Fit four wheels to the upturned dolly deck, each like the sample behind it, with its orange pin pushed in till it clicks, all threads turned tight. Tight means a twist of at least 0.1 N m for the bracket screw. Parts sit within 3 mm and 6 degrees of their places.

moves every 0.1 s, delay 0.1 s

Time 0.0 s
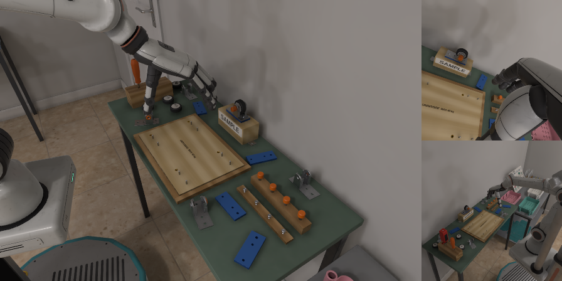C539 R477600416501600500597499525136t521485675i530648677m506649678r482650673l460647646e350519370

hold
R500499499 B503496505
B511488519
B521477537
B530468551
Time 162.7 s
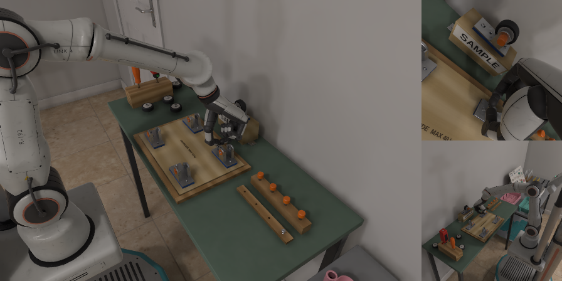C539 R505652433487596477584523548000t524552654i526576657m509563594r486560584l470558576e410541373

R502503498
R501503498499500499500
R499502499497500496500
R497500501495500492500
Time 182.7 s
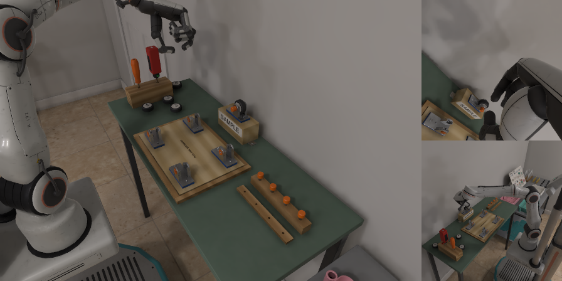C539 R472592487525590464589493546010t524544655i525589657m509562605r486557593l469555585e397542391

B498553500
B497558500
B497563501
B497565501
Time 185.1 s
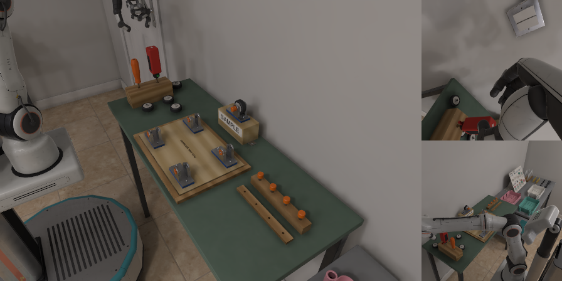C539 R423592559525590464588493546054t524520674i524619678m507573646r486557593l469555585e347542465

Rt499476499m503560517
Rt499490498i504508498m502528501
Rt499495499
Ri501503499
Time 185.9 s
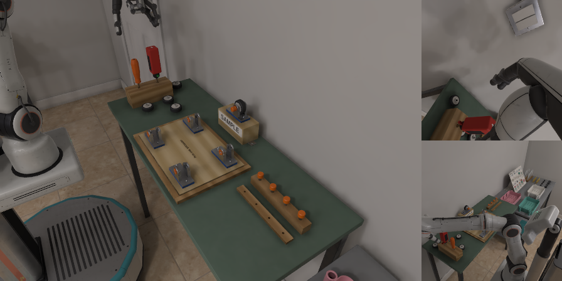C539 R423592559525590464590493544131t522490676i533641679m509645678r486557593l469555585e347542465

R508496489505515499500t500513500i500491499m500488500
R510495488506518499500t500512500i500489500m500488500
R510495487506520499500t500512500i500489500m500488500
R510496487507522498500t500513500i500488500m500488500
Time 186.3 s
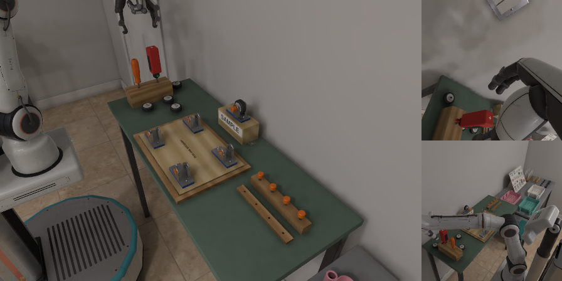C539 R427590554517593467597489520098t521507677i533626678m509628678r486557593l469555585e349543467

R510496487507522498500t500510500i500489500m500488500
R509497488506523499500t500498500i501500500m500499500
R508497488506523499500t500506500i500497500m500496499r500501499l501500499
R509497488506522499500t500501500i500497500m500496500r500500501l501500500
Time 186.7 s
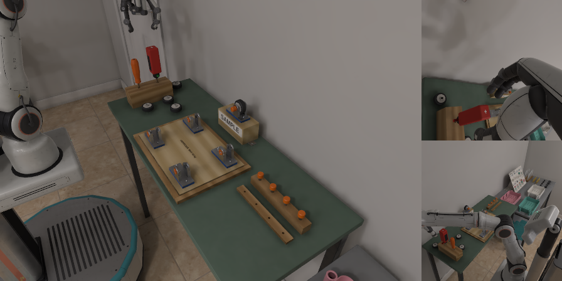C539 R431589550508596474598487485081t521516677i534617678m509619678r486557593l469555585e352545472

R508497487506522499500t500504500r500500501
R509498487507522499500t500503500
R509498487507522499500t501515498i500493499m500494498r500501497l500501497
R508499486506522499500t500501500i500499500m500499500r500501500l500501500
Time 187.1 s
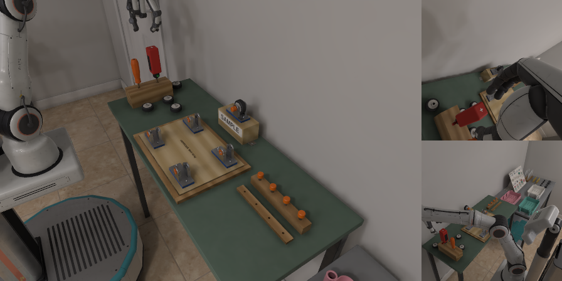C539 R434588546502599484587490452070t521522677i534613678m509613678r486557594l470555584e356547476

R508500486506522499500r500500501l500500501
R509501486506522499500m500502501
R509503486506522499500t500497500
R507507488505518499500
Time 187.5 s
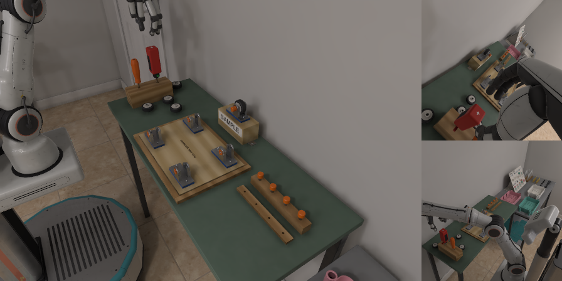C539 R438589541500600494566495425069t521522677i534612678m509612678r486557594l470556585e361550479

R505510491504514499500
R502512494503509500500
R500514497
R499510498
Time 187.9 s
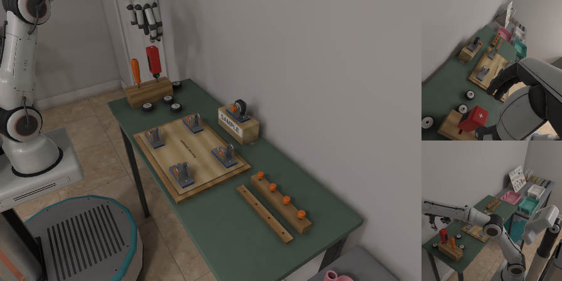C539 R440594538500600500550500413070t521521677i534612678m509612678r486557594l470555585e364551480

hold
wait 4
R500499498
R500499497
hold
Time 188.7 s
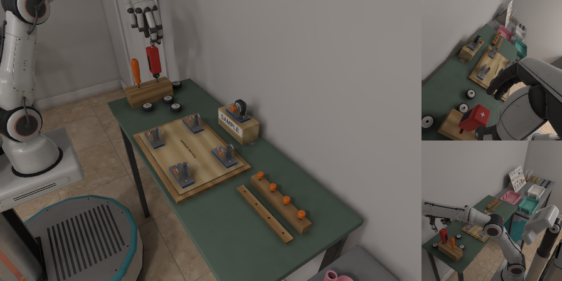C539 R440596538500600500550500414070t521521677i534612678m509612678r486557594l470555585e364550479

hold
R499501499
R499509499
R498519499
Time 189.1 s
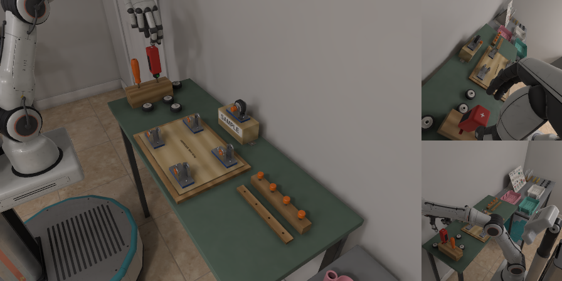C539 R440596538500600500550500414070t521521677i534612678m509612678r486557594l470555585e364550479

R498529498500499500500
R498534498
R499533498
R499526499
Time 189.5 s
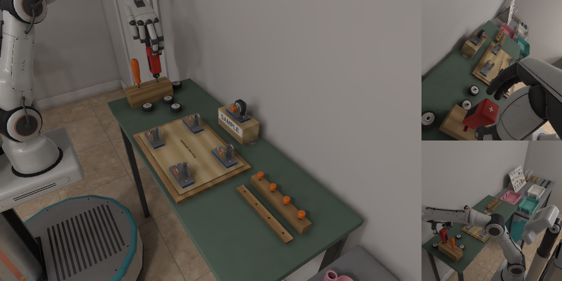C539 R440609538500600500551500414070t521521677i534612678m509612678r486557594l470555585e362549477

R499520498
R499515498
R500507498
hold
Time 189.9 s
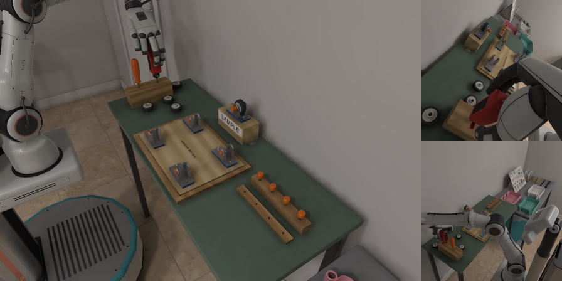C539 R440619538500600500551500414070t521521677i534612678m509612678r486557594l470555585e362549477

R500499499
hold
Rt500503500i500497500m500497500
R499499498t500505500i500495500m500495500
Rt500505500i500495500m500495500
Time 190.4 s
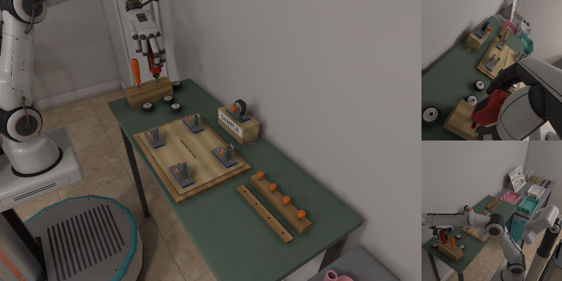C539 R440619538500600500551500414067t521522677i534610678m509611678r486557594l470555585e362549477

Rt500504500i500494500m500495500
Rt500504500i500494500m500495500
Rt500504500i500494500m500495500
Rt500504500i500494500m500495500
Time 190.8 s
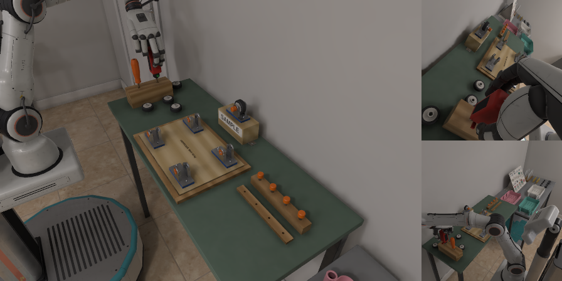C539 R440619538500600500551500414054t522528677i534603678m509604678r486557594l470555585e362549477

Rt500504500i500494500m500495500
Rt500504500i500494500m500495500
Rt500504500i500499500m500495500
Rt500505500m500495500
